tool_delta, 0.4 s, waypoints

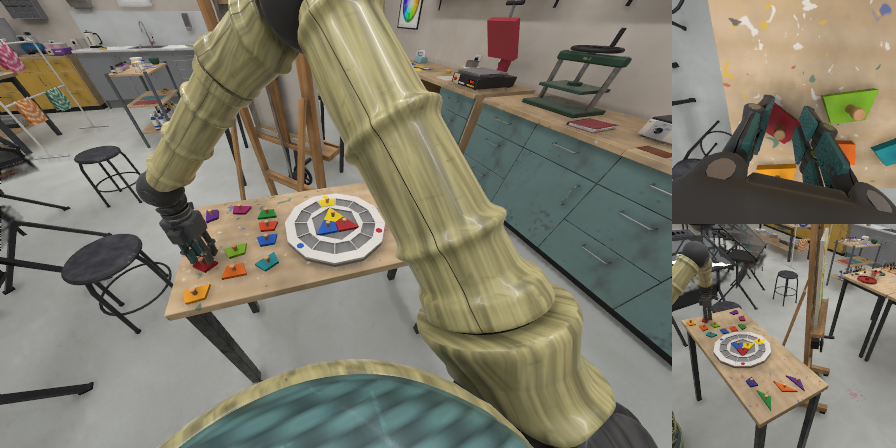R -392 515 422, 0 100 0, 100 0 -1, 36. Base. Head -21 43. Camera 1349, 0 68 73, 100 0 0

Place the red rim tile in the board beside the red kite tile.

R499500500500500501464 B500500500 E501500
